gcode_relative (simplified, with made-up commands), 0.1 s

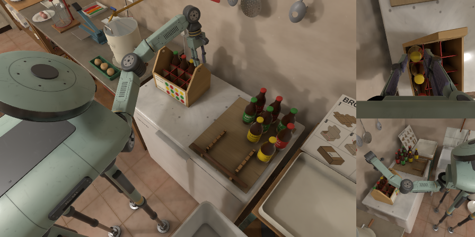R 820 -37 204, -7 -25 -96, -96 28 0, 38. Base. Camera 42 -525 945, 44 40 -81, 58 -81 -8

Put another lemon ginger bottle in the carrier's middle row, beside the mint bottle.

G91 G1 X3.1 Y-5.8 Z10.7 A-0.1 B-0.1 C1.8 S38.0
